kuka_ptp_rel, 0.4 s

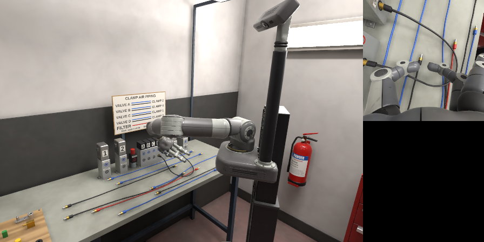R joints -44 80 -74 105 -107 -76 -6, 499 -170 84, -33 -41 -85, -92 35 19, 17, tips 0 -21 158, 30 125 157, 0 19 160, -30 125 157. Torso joints 880. Base. Camera 47 1106 720, 29 -92 -27, -95 -30 2

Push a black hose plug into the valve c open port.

PTP_REL {A1 0.68, A2 1.24, A3 2.19, A4 -2.04, A5 1.85, A6 -1.85, A7 13.39}
GRIP(17.3)
